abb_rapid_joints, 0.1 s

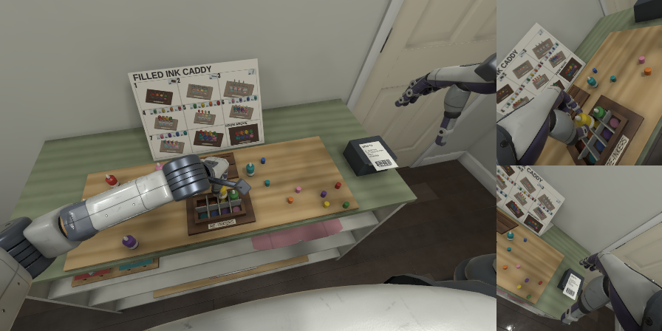R joints 45 119 -40 129 97 -50 24, 386 -432 1146, 0 0 -100, 100 0 0, 96, tips 15 -12 123, 21 106 124, 4 106 125, -13 107 122, -28 104 102. L joints 51 26 -75 118 26 -82 57, 459 -14 914, 0 0 -100, -91 42 0, 13, tips 15 -27 124, 15 -64 125, 7 -45 63, -10 -42 56, -22 -42 51. Torso joints 745. Base. Camera 123 -16 1448, 59 -13 -80, -22 -98 0
T_ROB_R: MoveAbsJ [45.1,118.9,-39.6,128.9,97.1,-49.7,23.9], vmax, fine, tool0;
T_ROB_R: g_MoveTo 96.0;
T_ROB_R: Set_thumb [15.0,-12.0,123.1];
T_ROB_R: Set_index [21.1,105.6,124.2];
T_ROB_R: Set_middle [4.0,106.2,125.3];
T_ROB_R: Set_ring [-12.5,106.7,121.6];
T_ROB_R: Set_little [-28.1,104.4,102.2];
T_ROB_L: MoveAbsJ [51.1,25.7,-74.7,117.6,26.0,-82.0,57.4], vmax, fine, tool0;
T_ROB_L: g_MoveTo 12.8;
T_ROB_L: Set_thumb [15.3,-27.1,123.8];
T_ROB_L: Set_index [15.3,-64.4,125.3];
T_ROB_L: Set_middle [6.6,-45.4,62.6];
T_ROB_L: Set_ring [-10.3,-42.3,56.0];
T_ROB_L: Set_little [-22.0,-42.0,50.7];
Set_torso [745.0];
Set_base [0.0,0.0,0.0];

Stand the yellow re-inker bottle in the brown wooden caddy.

T_ROB_R: MoveAbsJ [45.1,118.9,-39.6,128.9,97.1,-49.7,24.0], vmax, fine, tool0;
T_ROB_L: MoveAbsJ [50.4,25.7,-75.1,117.0,25.1,-81.1,57.4], vmax, fine, tool0;
T_ROB_L: g_MoveTo 0.0;
T_ROB_L: Set_thumb [16.0,-39.0,120.6];
T_ROB_L: Set_index [16.6,-52.7,121.7];
T_ROB_L: Set_middle [6.6,-44.6,63.3];
T_ROB_L: Set_ring [-10.1,-42.2,56.3];
T_ROB_L: Set_little [-21.4,-41.5,50.9];
Set_base [0.0,-0.1,0.0];
